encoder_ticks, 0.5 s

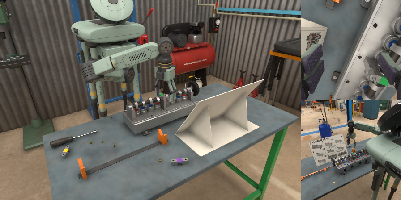R joints 53 109 -65 108 -63 106 -48, 634 38 204, -1 0 -100, -93 -36 1, 82. Torso joints 601. Base. Camera 1372 -467 652, -77 44 -47, 51 86 -3
2656,3294,1309,3273,1337,3259,1499,82,601,0,0,2048

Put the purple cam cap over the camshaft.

2595,3272,1195,3061,1226,3241,1122,85,600,0,0,2048
